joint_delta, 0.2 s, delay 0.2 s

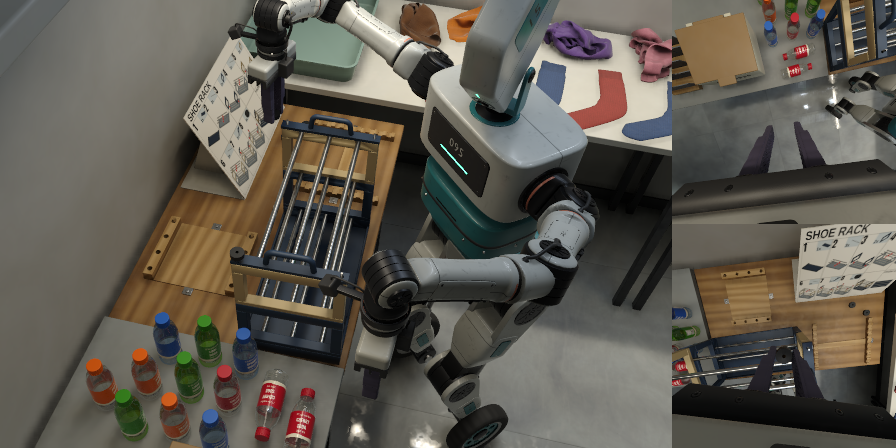R joints 119 65 -92 102 -72 112 95, 404 -351 1120, 0 -1 -100, -82 -57 0, 29. L joints 121 34 -103 42 -76 112 -36, 557 378 1185, 0 0 -100, -70 -72 0, 38. Torso joints 366. Base. Camera 904 822 2174, -34 -57 -75, -89 46 4

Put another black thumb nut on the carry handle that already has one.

R496365500507551444636471 L501499500498500501499500 T499 B500500500
